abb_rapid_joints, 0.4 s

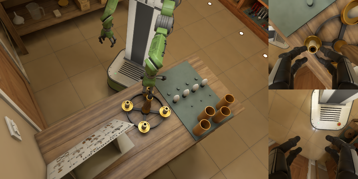R joints -9 -31 -9 104 159 76 73, 172 -185 702, 0 0 -100, -8 100 0, 70, tips 18 -43 147, 18 43 147, -18 43 147, -18 -43 147. L joints 13 0 51 52 134 129 -35, 527 302 948, 1 -1 -100, 91 42 0, 33, tips 18 25 147, 18 -25 147, -18 -24 147, -18 24 146. Torso joints 828. Base. Camera 1132 437 2029, -45 -16 -88, -46 88 8
T_ROB_R: MoveAbsJ [-8.5,-31.3,-8.8,104.3,158.5,75.6,72.7], vmax, fine, tool0;
T_ROB_R: g_MoveTo 69.9;
T_ROB_R: Set_thumb [18.4,-43.3,146.9];
T_ROB_R: Set_index [18.4,42.6,146.8];
T_ROB_R: Set_middle [-18.4,42.6,146.8];
T_ROB_R: Set_ring [-18.4,-42.6,146.8];
T_ROB_L: MoveAbsJ [13.5,-0.5,51.1,52.3,134.5,128.6,-34.7], vmax, fine, tool0;
T_ROB_L: g_MoveTo 33.4;
T_ROB_L: Set_thumb [18.3,24.9,146.8];
T_ROB_L: Set_index [18.4,-24.5,147.0];
T_ROB_L: Set_middle [-18.4,-24.3,146.7];
T_ROB_L: Set_ring [-18.4,23.6,146.1];
Set_torso [827.8];
Set_base [0.0,0.0,0.0];

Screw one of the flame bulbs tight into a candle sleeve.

T_ROB_R: MoveAbsJ [-8.6,-31.3,-8.8,104.3,158.5,75.6,72.8], vmax, fine, tool0;
T_ROB_R: g_MoveTo 70.1;
T_ROB_R: Set_thumb [18.4,-43.2,146.9];
T_ROB_R: Set_index [18.4,42.9,146.8];
T_ROB_R: Set_middle [-18.4,42.9,146.8];
T_ROB_R: Set_ring [-18.4,-42.9,146.8];
T_ROB_L: MoveAbsJ [21.5,-3.0,61.0,49.9,128.3,137.8,-48.9], vmax, fine, tool0;
T_ROB_L: g_MoveTo 28.4;
T_ROB_L: Set_thumb [18.3,21.9,146.3];
T_ROB_L: Set_index [18.4,-22.3,147.0];
T_ROB_L: Set_middle [-18.4,-22.1,146.7];
T_ROB_L: Set_ring [-18.4,22.6,147.3];
